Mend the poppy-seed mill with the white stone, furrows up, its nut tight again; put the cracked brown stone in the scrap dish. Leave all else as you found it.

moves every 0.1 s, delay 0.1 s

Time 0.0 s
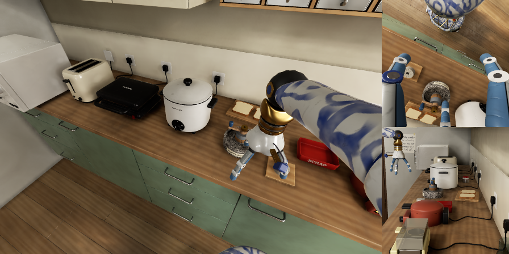C543 R548605323500600500412500547142t500418647i571541647m429541647e549532242

hold
B504500500
B513500500
B522500500
B525500500
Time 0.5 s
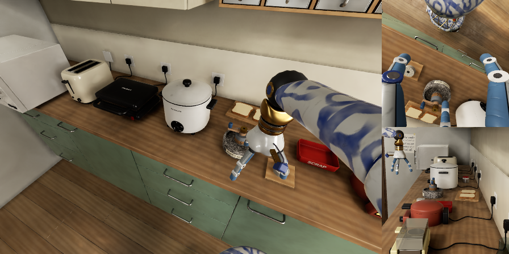C543 R548605323500600500412500547142t500418647i571541647m429541647e548532241

B520500500
B510500500
hold
hold
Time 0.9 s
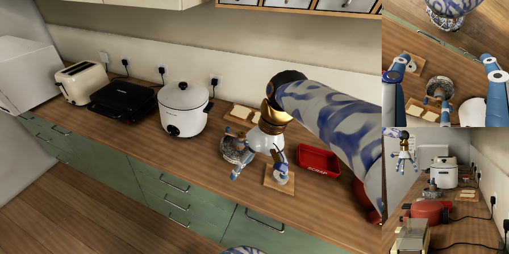C543 R548605323500600500412500547142t500418647i571541647m429541647e548532242

hold
hold
hold
R501499504500510500500t500502500i498499500m502499500
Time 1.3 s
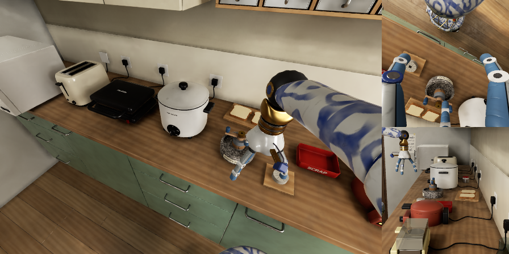C543 R548605323500600500412500547142t500418647i571541647m429541647e549532242

R501499510500521500500t500508500i493496500m507496500
R502498516500531500500t500512500i490494500m510494500
R502497520501540500500t500511500i491495500m509495500
R503497522501546500500t500508500i491495500m509495500
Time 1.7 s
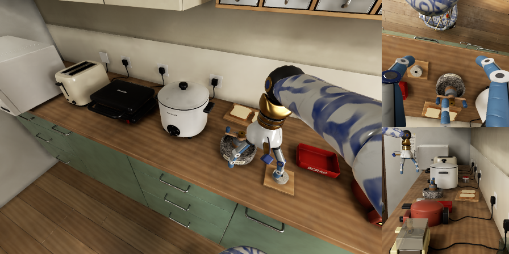C543 R549605328500600500435500576127t500428647i562536647m438536647e549532246

R503497524500550500500t500506500i491495500m509495500
R503497525500552500500t500505500i491495500m509495500
R503497525501553500500t500505500i491495500m509495500
R503496525501553500500t500507500i491495500m509495500
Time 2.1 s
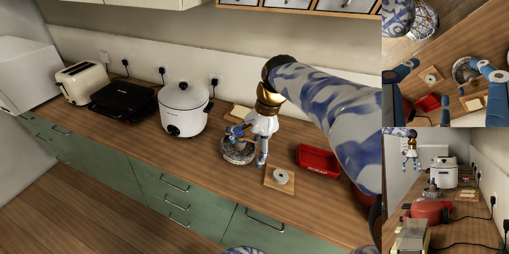C543 R550604339500600500506500600106t500437647i552530647m448530647e550534256

R503496525501552500500t500508500i491494500m509494500
R504497525501552500500t500508500i490494500m510494500
R503497525501552501500t500508500i490494500m510494500
R503497525501553501500t500508500i490494500m510494500
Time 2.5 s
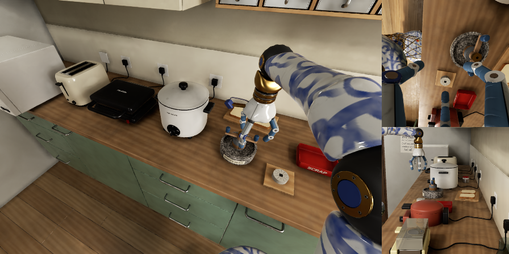C543 R551602350500600500576500565082t500446647i540523647m459523647e549537267

R503497525500553500500t500508500i489494500m511494500
R503497525500552500500t500510500i489494500m511494500
R503497525501552500500t500512499i495497499m505497499
R503497524501552500500t500512499i495497499m505497499
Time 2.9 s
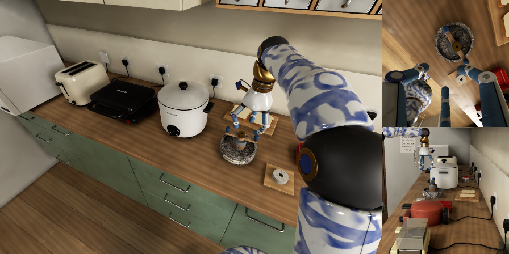C543 R552601361500600500600500491056t500457647i528516647m472516647e548543279

R503498524500553500500t500512500
R502501521500553500500t500510497i484491494m516491494
R502505517500552500500t500501500i499499500m501500500
R502510512501552500500t500503500i498499500m502499500
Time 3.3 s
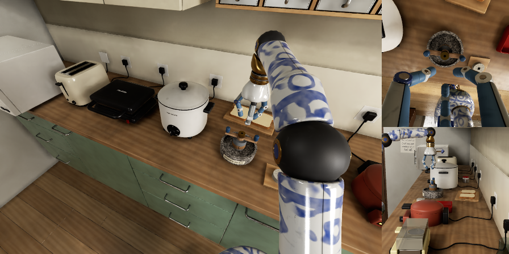C543 R553601371500600500562500422032t500472645i519511644m481511644e546550290

R501514509501550500500t500500502i507504503m494504503
R500513504500538500500t500501501
R501511502500526500500i503502501m497502501e488504503
R501511500500521500500e474508506
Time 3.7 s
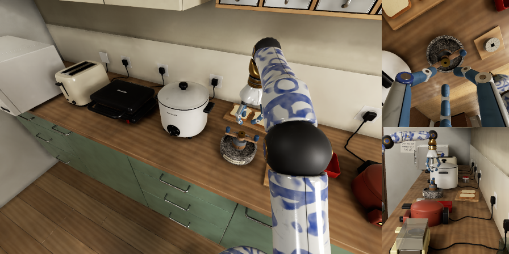C543 R553606374500600500502500400040t500471647i524514647m477514647e544554294

R500509500500519500500e466514508
R500505500500516500500e468518510
R501503500500511500500e476516509
R501501500501506500500e486510505
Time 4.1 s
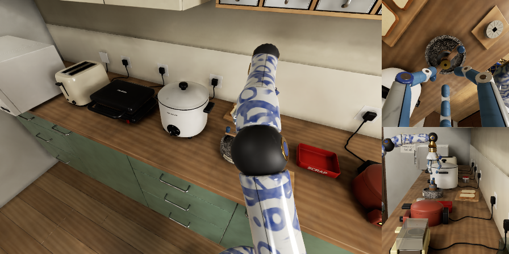C543 R553610374500600500476500403041t500471647i524514647m476514647e532559297

hold
hold
hold
R501500500
hold
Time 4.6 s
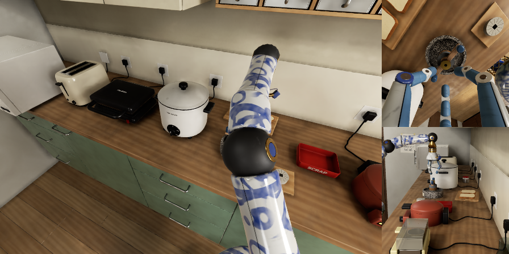C543 R554610375500600500472500404041t500471647i524514647m476514647e528562298

hold
R500509500
R500519500
R500526499
R500528499
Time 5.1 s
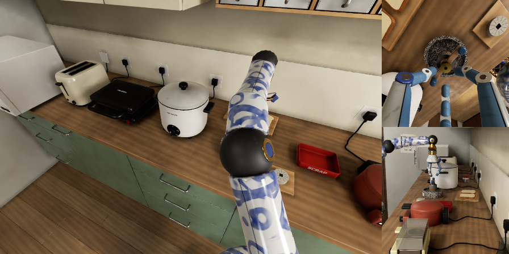C543 R554616375500600500472500404041t500471647i524514647m476514647e527562298

R500523499
R500516500e493505502
R500508500
hold
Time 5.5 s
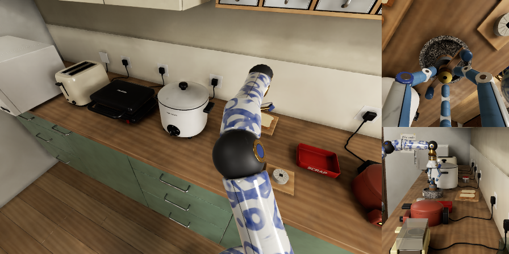C543 R554625374499600500473500404041t500471647i524514647m476514647e524564299

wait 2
R500500500t500503500i498499500m502498500
R500501500t500505500i496497500m504497500
Rt500505500m504497500
R500501500500499500500t500505500i496497500m505498500
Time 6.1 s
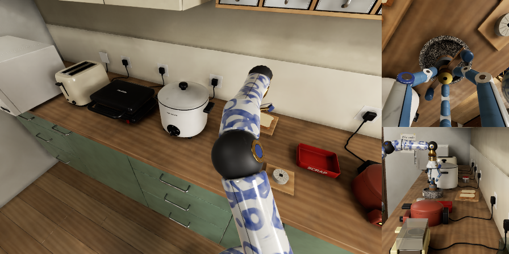C543 R554626374500600500472500404036t500474647i523513647m477513647e523564299

Rt500505500i495498500m505498500
R500500500500498500500t500504500i495498500m504498500
R500500499500492499500t500507497i492496496m508495496
R501500499500483499500t500513494i485491491m516490491
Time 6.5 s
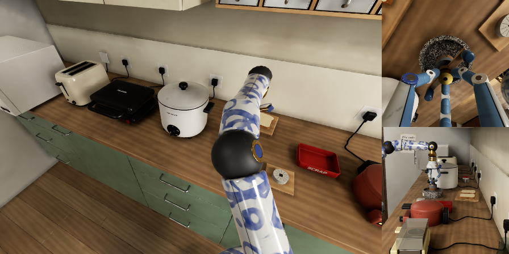C543 R554626375500600500474500403026t500479647i518511647m481511647e523564299

R500500500500468500500t500516492i482489489m520489488
R500499500500454500500i483488489m522491488
R500499500500449500500t500516492i483485489m524492487
R500499499500448500500t500519490i483479486m528492484
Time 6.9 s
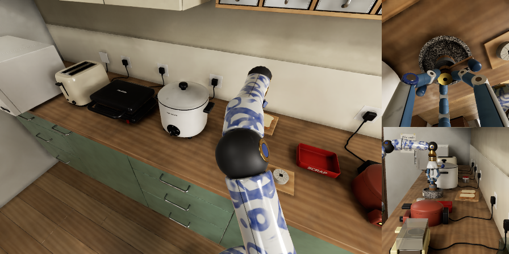C543 R554626374500600500520500402023t500481646i513514645m481506646e525562298

R500499499500447500500t500522487i484475484m532493481e506495497
R500499499500448499500t500524486i483473482m534493479
R500499499500457499500m532491480
R500499500500469500500i477476481m529489481
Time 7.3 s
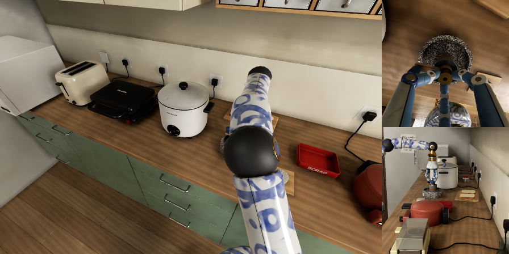C543 R554626374500600500584500445021t500481646i515512645m484508645e529560297

R501499501500483500500i475478481m525486483
hold
Ri473479480m523484484
hold
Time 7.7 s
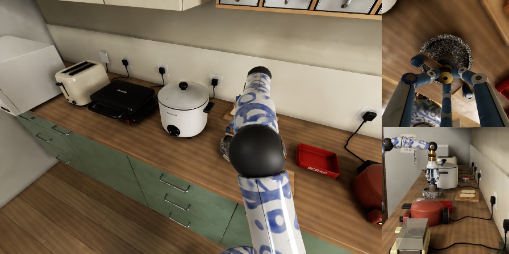C543 R554626374500600500596499472021t500481646i517510646m488511644e530559296

R500499501501498500500t500521488i477480483m520486486
R500499501501487500500t500518491i481482487m516488490
R500499501500475500500t500515493i485484490m512491493
R500499501500463500500t500513494i487485491m510492494
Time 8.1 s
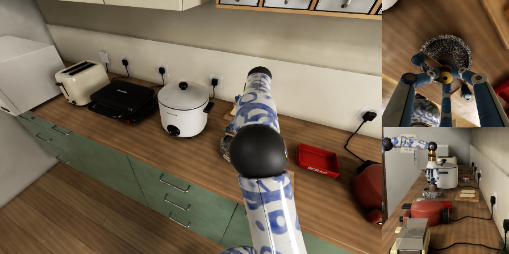C543 R554626374500600501598500481021t500480646i517510646m487510645e531558296

R499499501500453500500t500512494i489486492m508493495
R499499501500449500500t500511495i490487493m507494496
R499500501500449500500i491488494m506494497e507498499
R498500500500449500500t500510496i492488494m505495497
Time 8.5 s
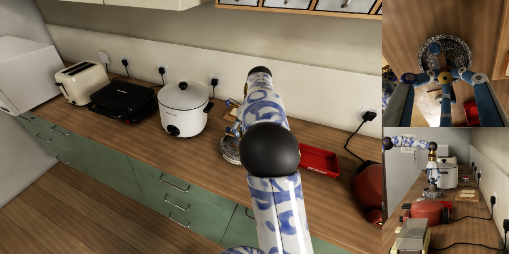C543 R554626374500600500589500545023t500479646i518510646m486510645e535556295

R498499500500449500500m504495498
R498500499500449500500i492489495
R498500499500449500500m504495498
R498500499499448500500i493489495
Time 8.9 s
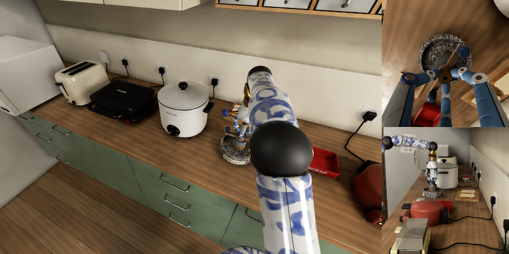C543 R554626374500600501532499595023t500480646i518510646m485510646e538555294

R499500498499448500500
R499500498500449500500m504495497e506498499
R499500498500449500500i493489495
R499500498499449500500
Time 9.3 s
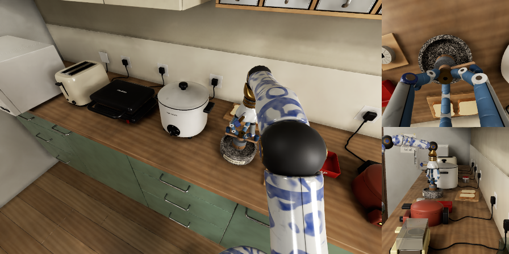C543 R554626375500600501456499590023t500480646i517510646m485510646e542554293

R499500498499449500500
R500500498500449500500
R500500498500449500500
R500500498500449499500
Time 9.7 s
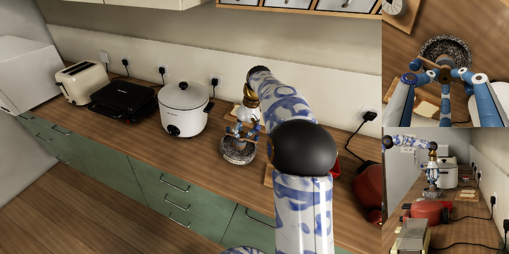C543 R554626375500600500405500532023t500480646i517510646m484510645e546553293

R500500498500449499500
R501500498499449500500e506500500
R501500499499449500500
R501500499500449500500
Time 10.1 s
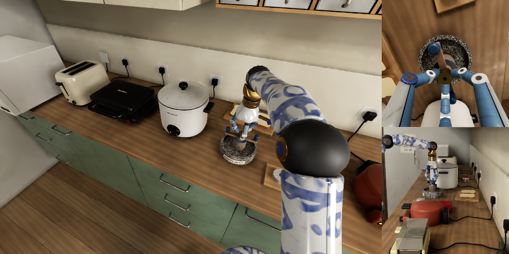C543 R554626374500600500410500456023t500479646i517510645m484510645e550553293

R501500499500451500500t500509496m504496498
R501500499500458500500
R501500500500466500500
R501501500500470499500
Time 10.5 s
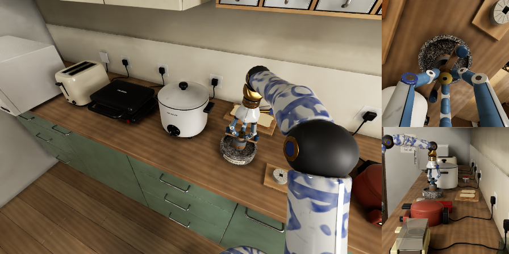C543 R554626374500600500461500408023t500479646i517510645m484509645e553553293

R500502500499472499500e523504501
R499502500499475500500e543511504
R500501500500479501500e548516504
R500500500500487500500e531513503
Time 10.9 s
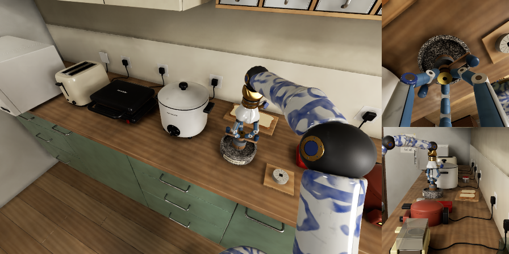C543 R554626374500600500503500400023t500479646i517509645m484509645e563555294

R500500501500496500500
hold
Ri494492496m502496499
Rt500507497i495494497m502497499
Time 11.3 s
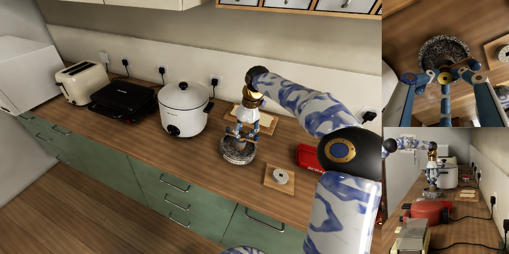C543 R554625374500600500514500401023t500479646i517510646m484509645e571558294

R500501500t500502499i498498499m501499500
Rt500499500i501500500m499500500
R501499500500501500500t500499500i501500500m499501500
R501499500500503500500t500498500i502500500m498501500
R500499500500509500500t500498500i502501500m498501500
R499498500500518500500t500494500i505503500m494503500
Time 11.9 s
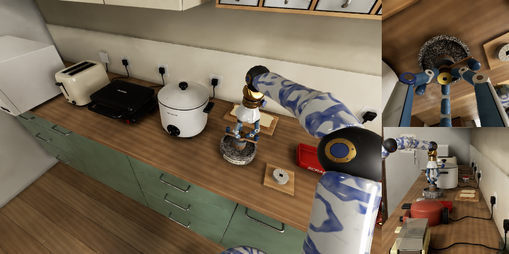C543 R554625374500600500510500401028t500477646i519511646m482511646e571558294

R499498500500533500500i505503500m494503500
R500499500501547500500
R501499500501553500500i502502501m497502501
R500499499500554500500
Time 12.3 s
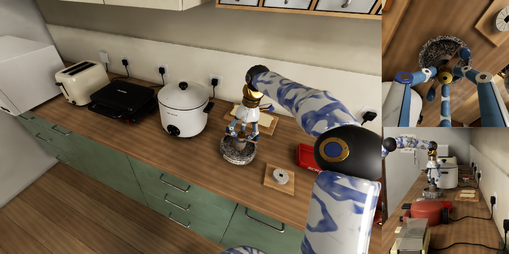C543 R554625374500600500455500411040t500471646i524514646m476514646e568556294

R500499500500555500500
R500499500501555500500i501500500m499500500
R500499500501554500500
R500499500500554500500
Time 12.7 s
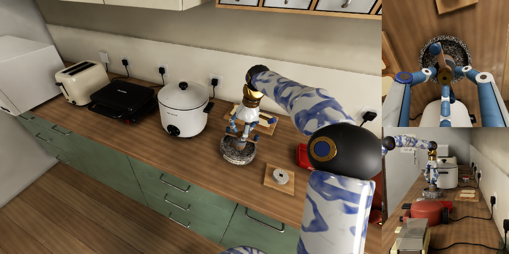C543 R554625374500600501404500473042t500471646i525515647m475515647e564555293

R500499500500554501500
R500499500500554501500
R500499500500554500500
R500499500500554500500
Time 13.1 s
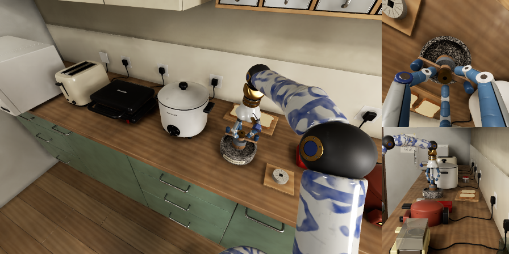C543 R554624374500600500415500553042t500471646i526514647m475514647e560554293

R500500500500554500500
R500500500500554500500
R500500500500554500500
R501499499501555500500
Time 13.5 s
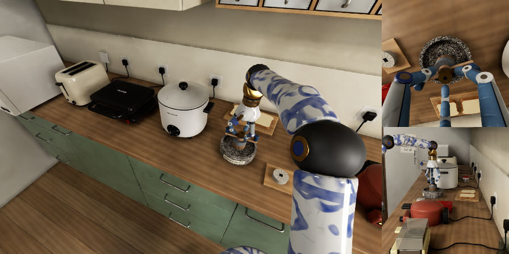C543 R554624374500600500482500598042t500471646i526514647m475514647e556553293

R501499499501554500500
R500500500500554500500
R500500500500554500500
R500500500500554500500
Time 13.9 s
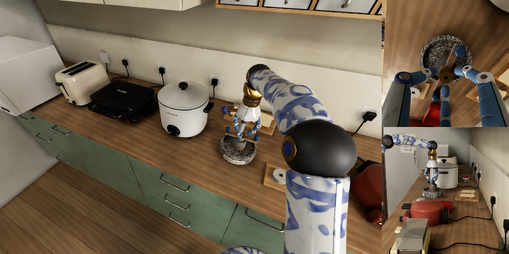C543 R554624374500600500560500580042t500471646i526514647m475514647e552553293

R500500500500554501500
R500500500500554500500
R500499500500554500500
R500499500501555500500
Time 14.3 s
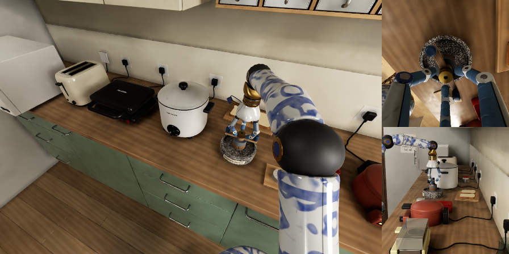C543 R554624374500600500600500510042t500471646i526514647m475514647e548553293

R501500500501555500500
R500500499500554500500
R500500500500554500500
R500500500500554500500
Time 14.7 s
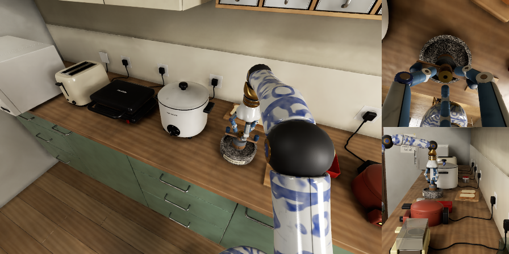C543 R554624374500600500574500433042t500471646i526514647m475514647e544553293

R500500500500554500500
R500501500500552500500
R500501500500541500500
R501502499499529500500e482507504
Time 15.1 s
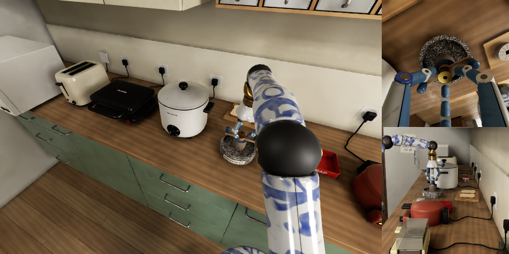C543 R554625374500600500504500400042t500471646i526514647m475514647e541554294

R501501500500519501500e473511506
R499499501501509500500
hold
hold
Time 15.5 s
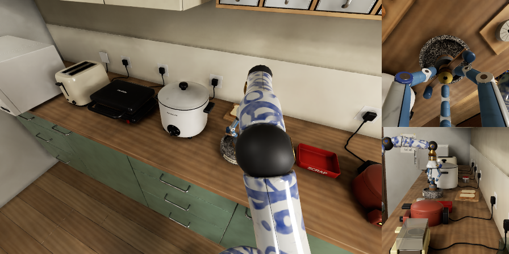C543 R554625374500600500481500402042t500471646i526514647m475514647e533557295

hold
Rt500504500i496498500m504498500
R500501500500499500500
R499501500t500504500i496498500m504498500
R499501499500499500500t500504500i496498500m504498500
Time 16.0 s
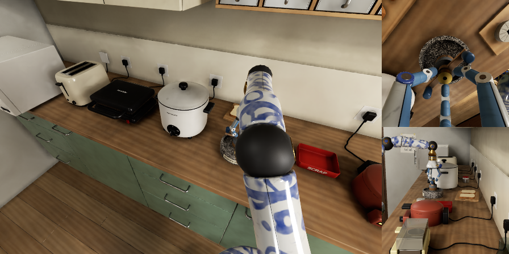C543 R554625374500600500481500402037t500474646i523513647m477513647e533557295

Rt500504500i496498500m504498500
R500500500500497500500t500504500i496498500m504498500
R500500500500486500500t500503499i495497498m504497498
R500500500500473500500t500508496i489494494m511494494
